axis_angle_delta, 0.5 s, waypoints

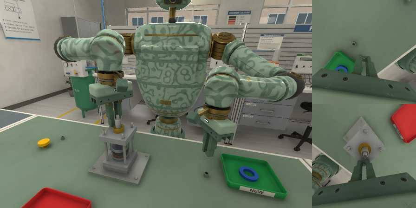R 508 -101 138, 0 -1 -100, 86 -51 0, 12. L 467 190 58, 0 -1 -100, -87 -49 0, 12. Base. Camera 858 111 351, -91 -21 -37, -24 97 2

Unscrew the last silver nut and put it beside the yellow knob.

right position: 0.0 0.0 -0.1; rotation: 0.00 0.00 1.00 27.4; gripper: 0.0
left gripper: 0.0
base: 0.0 0.0 0.0
